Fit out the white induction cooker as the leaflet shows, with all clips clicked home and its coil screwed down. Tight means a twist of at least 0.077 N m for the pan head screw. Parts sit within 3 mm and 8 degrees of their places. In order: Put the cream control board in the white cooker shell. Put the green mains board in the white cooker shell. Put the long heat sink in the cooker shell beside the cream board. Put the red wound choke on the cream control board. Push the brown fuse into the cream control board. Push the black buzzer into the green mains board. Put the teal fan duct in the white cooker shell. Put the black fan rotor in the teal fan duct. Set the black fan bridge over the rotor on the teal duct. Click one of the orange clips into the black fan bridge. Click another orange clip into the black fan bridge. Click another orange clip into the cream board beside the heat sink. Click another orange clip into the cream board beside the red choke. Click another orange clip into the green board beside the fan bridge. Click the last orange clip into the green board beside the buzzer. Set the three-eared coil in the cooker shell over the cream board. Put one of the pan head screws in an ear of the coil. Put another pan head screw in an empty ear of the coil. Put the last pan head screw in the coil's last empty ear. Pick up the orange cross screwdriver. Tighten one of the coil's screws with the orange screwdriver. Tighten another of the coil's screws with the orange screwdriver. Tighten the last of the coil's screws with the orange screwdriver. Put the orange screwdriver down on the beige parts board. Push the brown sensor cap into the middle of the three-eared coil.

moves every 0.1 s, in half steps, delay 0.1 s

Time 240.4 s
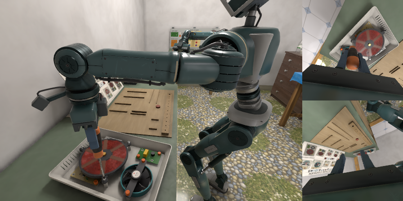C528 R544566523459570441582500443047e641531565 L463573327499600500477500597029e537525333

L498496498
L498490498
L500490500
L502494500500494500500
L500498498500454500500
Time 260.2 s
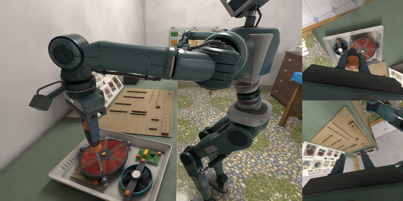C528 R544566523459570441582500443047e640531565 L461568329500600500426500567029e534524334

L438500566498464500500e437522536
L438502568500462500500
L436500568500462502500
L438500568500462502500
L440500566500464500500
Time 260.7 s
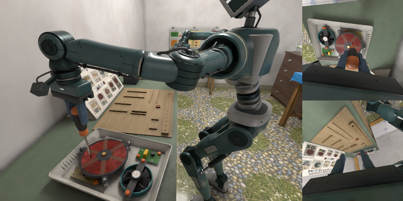C528 R544566522459570442582500443047e640531565 L445568346499600500409500541029e518529344

L441500562500466500500
L454500550500472502500
L469498535498474502500
L483498516498448500500
L494500505500414500500
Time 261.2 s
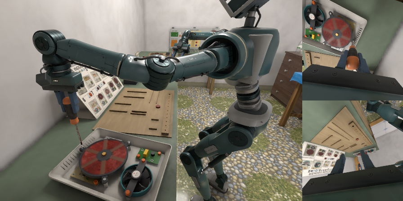C528 R544566523459570442582500443047e640531565 L432568360499600499401499513029e504535359

L500500500500398502500
L502498500500394502500
L500498500502394500500
L500500500502394500500
L500502500500394500500
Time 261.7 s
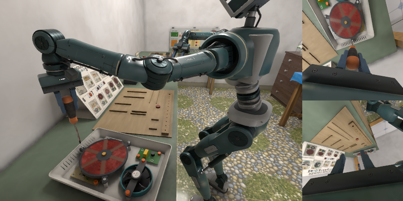C528 R544566523459570441582500443047e640531565 L431568361499600499427499432029e503535361

L500500500500394500500
L500500500500394500500
L500500500500396500500
L500500500500394500500
L500498500500394500500
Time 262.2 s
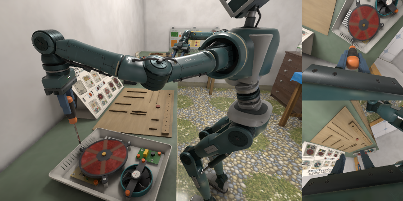C528 R544566523459570441582500443047e640531565 L431568361499600500515500401029e503536361

L500500500500394500500
L500500500500394500500
L500500500500392500500
L500500502500394500500
L500500500500396500500
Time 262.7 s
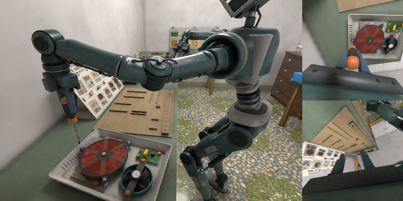C528 R544566523459570441582500443047e640531565 L431568361499600500590501457029e503536361

L500498500500394500500
L502498500502392500500e503496494
L502500500502394500500
L500500498500392500500
L500500500500402500500
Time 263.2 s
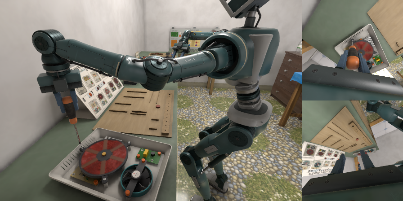C528 R544566523459570441582500443047e640531565 L431568361499600500587501550029e503536361

L500500502500438500500
L500500500500476500500
L500500500
hold
L500500500500500500500
L500508500
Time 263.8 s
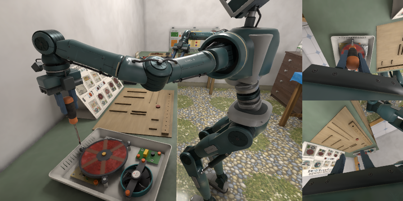C528 R544566523459570441582500443047e640531565 L431568361499600500555501584029e503536361

L498516502
L498518502
L500516502
L500512500
L500510498
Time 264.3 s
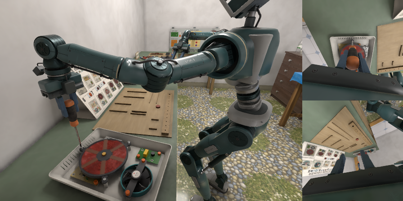C528 R544566523459570441582500443047e640531565 L431571361499600500555501584029e504537360

L500508498500500500500
hold
hold
L500506500500548498500
L500506500500594500500
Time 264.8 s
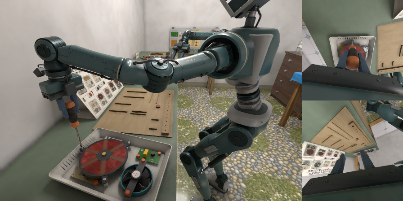C528 R544566523459570441582500443047e640531565 L431572361499600500555501584029e504537360

L502506500500616500500
L502506500500620500500
L502506500498620500500
L500506498498618500500
L500504498500620500500
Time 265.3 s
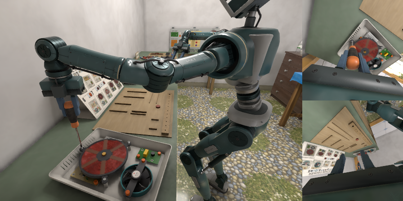C528 R544566523459570441582500443047e640531565 L432572361499600500600501503029e504537359

L500504498500618500500
L500504498498618500500
L500504498498620500500
L500504496498620500500
L500504496500620500500
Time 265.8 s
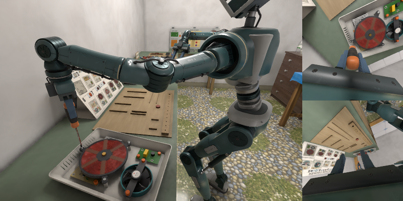C528 R544566523459570441582500443047e640531565 L432572361499600500550501413029e504536359

L498504496500618500500
L498504498498618500500
L498504500498618500500
L498504498498620500500
L496504498500620500500
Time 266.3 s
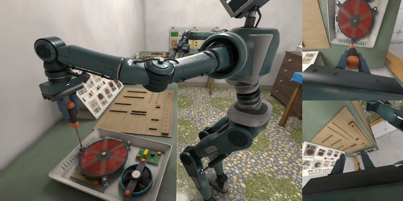C528 R544566523459570441582500443047e640531565 L432572360499600500448500415029e504536359

L496504498500618500500
L498504500498618500500
L498502500498620502500
L498502500500620500500
L498502500500620500500
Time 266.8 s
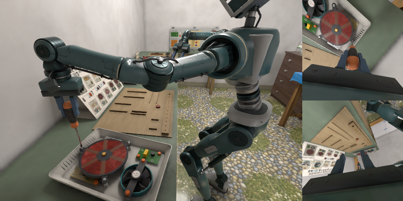C528 R544566523459570441582500443047e640531565 L431572360499600500400499505029e504536360

L498502502498618500500
L498502502500618500500
L498502500500616500500
L500502502500610500500
L500502500500570502500
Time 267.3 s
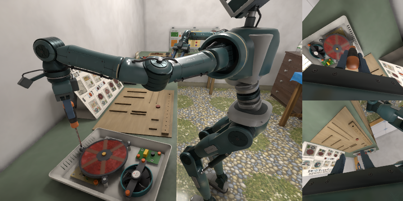C528 R544566523459570441582500443047e640531565 L431573361499600500457500590029e503536360

L500502500500528500500
hold
hold
L500494500
L500488500
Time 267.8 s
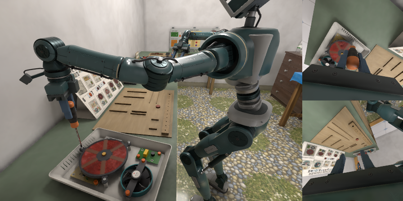C528 R544566523459570441582500443047e640531565 L431573361499600500488500599029e504536360

hold
L500496500500492500500
L500498498500452500500
L500498498500408500500
L500500498500386500500
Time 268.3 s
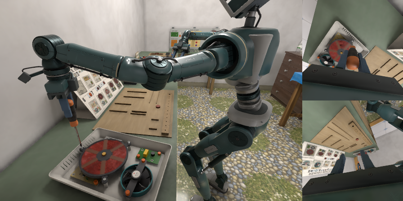C528 R544566523459570441582500443047e640531565 L431571361499600500474500597029e503536361

L500500500500384500500
L500500500500382500500
L502500498500384500500
L502500498500382500500
L502498498500382500500
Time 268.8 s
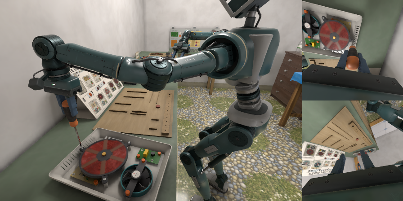C528 R544566523459570441582500443047e640531565 L431571360499600500403499525029e503536360

L502500500500382500500
L502500500500382500500
L502500500500382500500
L502500500500382500500
L502500500500382500500
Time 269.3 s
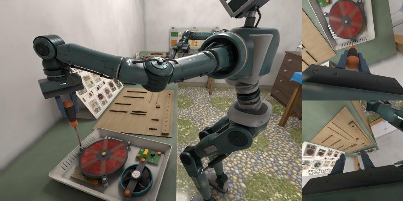C528 R544566523459570441582500443047e640531565 L431571360499600500432499427029e504536360

L502498502500382500500
L502498502500382500500
L502500502500382500500
L500500502500382500500
L500500502502382500500e500498498
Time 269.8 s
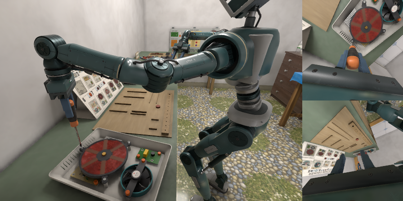C528 R544566523459570441582500443047e640531565 L432571360499600499532500405029e504537359

L500500502502382498500
L498498502500382498500
L498500504500382500500
L498500500498390500500
L500500498500428500500
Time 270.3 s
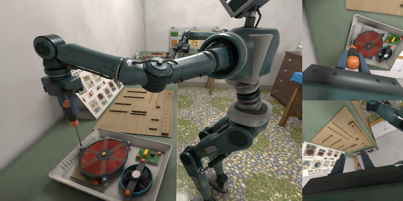C528 R544566523459570441582500443047e640531565 L431571361499600500598501483029e504537360

hold
L500510502500496500500
L500516500
L502512500
hold
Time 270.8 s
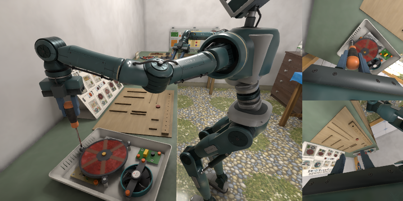C528 R544566523459570441582500443047e640531565 L431572361499600500599501514029e504537360

L500508500500500498500
hold
hold
L500508498500548498500
L500508498500596498500
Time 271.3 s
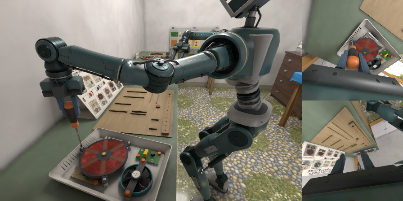C528 R544566523459570441582500443047e640531565 L431572361499600500599501515029e504537359

L502508498500616500500
L502508498500620500500
L500508498500622500500
L500506498498620498500
L500506498498620500500
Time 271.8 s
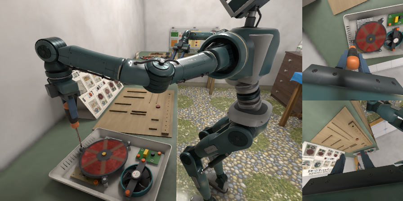C528 R544566523459570441582500443047e640531565 L432572361499600501568501427029e505537359

L500506498498620500500
L498506496500620500500
L498506496498620498500
L498506498498620500500
L498506498498620500500
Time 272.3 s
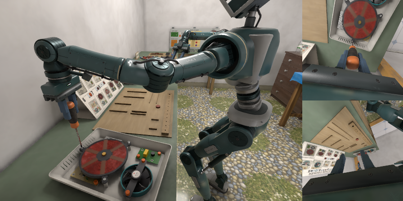C528 R544566523459570441582500443047e640531565 L432573360499600500468500405029e504537359

L496506498500620500500
L496506498498620500500
L496506500498620500500
L498506500500620500500
L498506500500620500500
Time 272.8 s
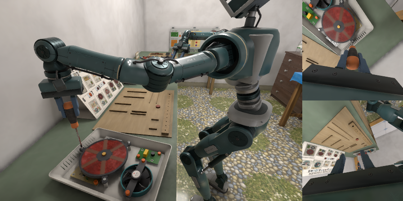C528 R544566523459570441582500443047e640531565 L431573360499600500401499484029e504537360

L498506500500620500500
L498504500500620500500
L498504502500620500500
L498504502500620500500
L498504502500612500500
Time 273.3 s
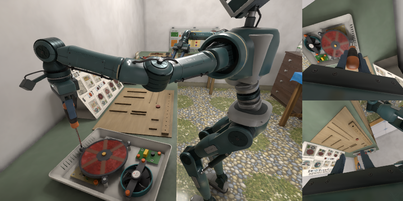C528 R544566523459570441582500443047e640531565 L431573360499600500439499580029e504536360

L500504502500574500500
L500504500
L500504500500506500500
hold
hold
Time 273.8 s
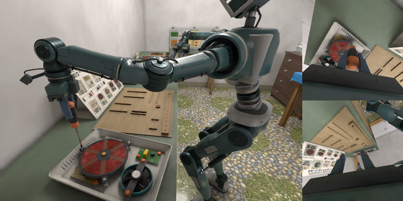C528 R544566523459570441582500443047e640531565 L431573361499600500488500599029e504536360

L498496500
L500488500
L500488500
L500494498500492500500
L500498498500452500500
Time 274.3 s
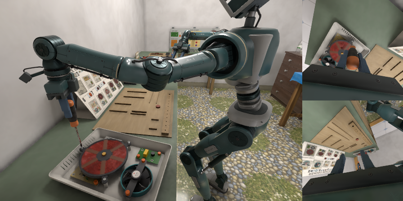C528 R544566523459570441582500443047e640531565 L431571361499600500488500599029e503536360

L500500500500410500500
L500500500500388500500
L500500498500382500500
L502500498500382500500
L502500498500384500500
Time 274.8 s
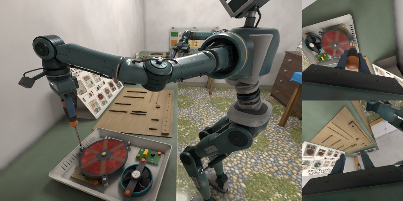C528 R544566523459570441582500443047e640531565 L431571360499600500423499563029e503536361

L502500498500384500500
L502500498500380500500
L502500500500382500500
L502498500500380500500
L502498500500380500500
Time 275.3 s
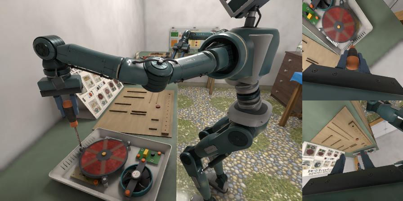C528 R544566523459570441582500443047e640531565 L431571360499600500407499463029e504537360

L502500500500382500500
L502500500500382500500
L502500502500382500500
L500500502500382500500
L500500502500384500500
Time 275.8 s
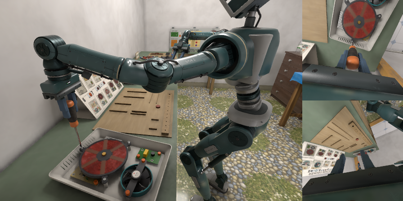C528 R544566523459570441582500443047e640531565 L432571360499600500489499401029e504537360

L500500502500384500500e500496498
L500498502500382500500
L500498502500382500500
L500500502502382498500
L500500502500382498500
